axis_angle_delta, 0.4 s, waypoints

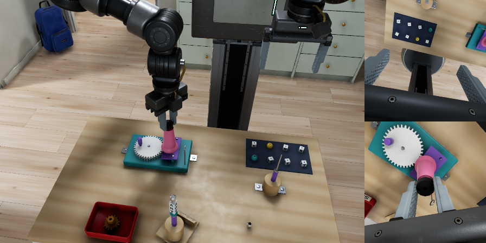R 461 -208 928, 0 0 -100, -76 65 0, 26. L 450 83 1140, 0 0 -100, 0 -100 0, 110. Base. Camera 1092 -86 1554, -71 -9 -70, -12 99 0

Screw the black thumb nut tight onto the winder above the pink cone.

right position: -0.1 0.1 -0.1; rotation: 0.00 0.00 -1.00 6.5; gripper: 3.7
left position: 0.0 0.0 0.0
base: 0.0 0.0 0.0
